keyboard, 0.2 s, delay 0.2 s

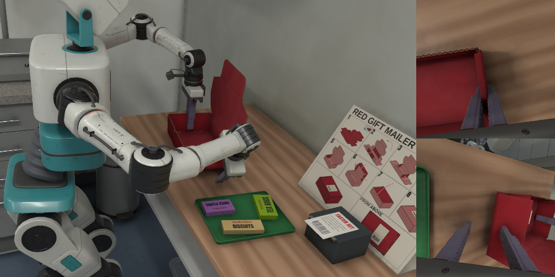R 99 701 1173, -19 76 63, -22 -66 72, 62. L 2 720 1506, 1 100 1, -29 0 96, 9. Base. Camera 748, 5 45 89, 100 -10 0

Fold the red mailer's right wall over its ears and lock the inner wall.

R> f1 w1 i1 L> x4
